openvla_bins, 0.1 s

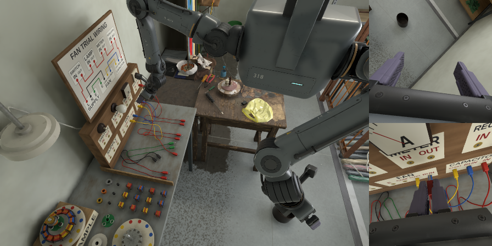R -263 -134 1208, -60 40 69, 27 -70 65, 12. L 348 259 620, 56 53 64, 38 53 -76, 94. Camera 1040, -4 -65 -76

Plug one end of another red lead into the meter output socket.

123 127 132 132 123 129 0 128 128 128 128 128 128 255
